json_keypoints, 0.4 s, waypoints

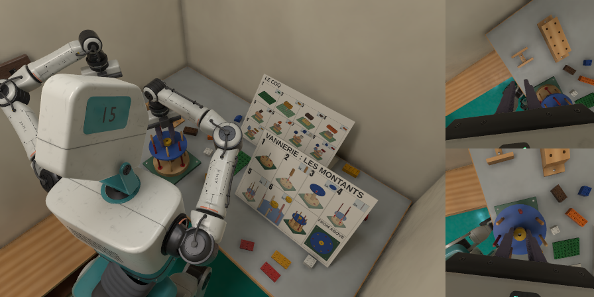R 402 111 930, 1 0 -100, 79 -62 0, 32. L 411 352 1032, 0 0 -100, 77 -64 0, 24. Base. Camera -184 -427 1812, 57 28 -77, 45 -89 0
{"right": {"points": [401.4, 110.6, 1049.6, 381.6, 126.7, 929.5, 422.6, 94.5, 929.7]}, "left": {"points": [411.3, 352.0, 1152.2, 428.2, 337.5, 1032.2, 394.1, 366.1, 1032.2]}, "base": [0.0, 0.0, 0.000]}

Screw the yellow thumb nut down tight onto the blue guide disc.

{"right": {"points": [401.8, 111.3, 1049.5, 403.1, 133.7, 929.4, 401.2, 87.6, 929.6]}, "left": {"points": [411.4, 351.9, 1152.2, 428.3, 337.4, 1032.2, 394.2, 366.0, 1032.2]}}
